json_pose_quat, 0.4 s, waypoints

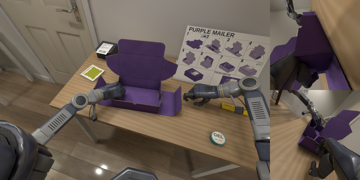R 509 -178 830, 2 31 -95, 7 95 31, 17, tips 17 24 106, 17 70 108, 7 43 74, -10 40 66, -21 39 59. L 531 196 820, 85 2 -52, -12 98 -17, 0, tips 15 -38 106, 19 -51 108, 7 -45 63, -10 -43 56, -22 -42 51. Base. Head 12 52. Camera 105 15 1385, 60 13 -79, 21 -98 0
{"right": {"position": [0.509, -0.178, 0.830], "rotation": [0.005, 0.035, 0.987, 0.157], "gripper": 0.017, "thumb": [0.017, 0.024, 0.106], "index": [0.017, 0.070, 0.108], "middle": [0.007, 0.043, 0.074], "ring": [-0.010, 0.040, 0.066], "little": [-0.021, 0.039, 0.059]}, "left": {"position": [0.531, 0.196, 0.820], "rotation": [0.486, -0.097, 0.867, -0.045], "gripper": 0.000, "thumb": [0.015, -0.038, 0.106], "index": [0.019, -0.051, 0.108], "middle": [0.007, -0.045, 0.063], "ring": [-0.010, -0.043, 0.056], "little": [-0.022, -0.042, 0.051]}, "base": [0.000, 0.000, 0.000], "head": [0.210, 0.906]}

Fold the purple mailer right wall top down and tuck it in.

{"right": {"position": [0.510, -0.171, 0.828], "rotation": [0.004, 0.033, 0.987, 0.157], "gripper": 0.018, "little": [-0.021, 0.039, 0.060]}, "left": {"position": [0.531, 0.194, 0.816], "rotation": [0.498, -0.096, 0.860, -0.048], "gripper": 0.001, "thumb": [0.022, -0.056, 0.096], "index": [0.024, -0.031, 0.090], "ring": [-0.010, -0.042, 0.056], "little": [-0.021, -0.041, 0.051]}}
